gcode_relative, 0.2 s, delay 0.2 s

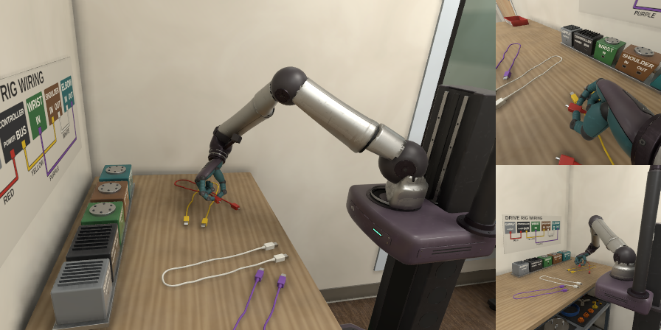R 501 -249 878, -23 49 -84, 90 43 0, 4, tips 18 32 108, 18 57 110, 6 43 65, -9 41 58, -20 38 54. Base. Camera 651 678 1380, -24 -90 -37, -97 23 7

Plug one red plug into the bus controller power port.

G91 G1 X22.8 Y27.6 Z0.2 A0.1 B0.0 C-12.9 S0.0
